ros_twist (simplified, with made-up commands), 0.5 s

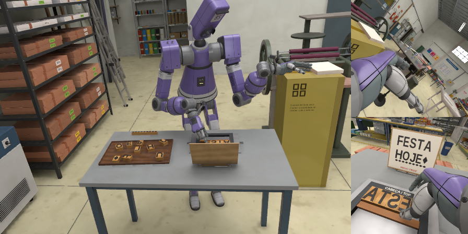R 410 -57 60, 12 42 -90, 97 -26 0, 38, tips 15 10 124, 15 82 126, 6 44 74, -10 40 66. L 389 509 387, 71 69 -14, 69 -72 -6, 96, tips 15 12 123, 21 -106 124, 4 -106 125, -13 -107 122. Base. Camera 1723 -324 820, -91 7 -42, 12 99 -9

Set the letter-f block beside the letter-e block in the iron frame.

right_twist: {linear: {x: 0.043, y: -0.152, z: 0.065}, angular: {x: 0.02, y: 0.00, z: -0.58}}
right_gripper: {position: 0.038}
right_thumb: {thumb_x: 0.000, thumb_y: -0.003, thumb_z: 0.000}
right_index: {index_x: 0.000, index_y: 0.000, index_z: 0.000}
right_middle: {middle_x: 0.000, middle_y: 0.000, middle_z: 0.000}
right_ring: {ring_x: 0.000, ring_y: 0.000, ring_z: 0.000}
left_twist: {linear: {x: 0.000, y: 0.000, z: 0.000}, angular: {x: 0.00, y: 0.00, z: 0.00}}
left_gripper: {position: 0.096}
left_thumb: {thumb_x: 0.000, thumb_y: 0.000, thumb_z: 0.000}
left_index: {index_x: 0.000, index_y: 0.000, index_z: 0.000}
left_middle: {middle_x: 0.000, middle_y: 0.000, middle_z: 0.000}
left_ring: {ring_x: 0.000, ring_y: 0.000, ring_z: 0.000}
cmd_vel: {linear: {x: 0.000, y: 0.000}, angular: {z: 0.000}}
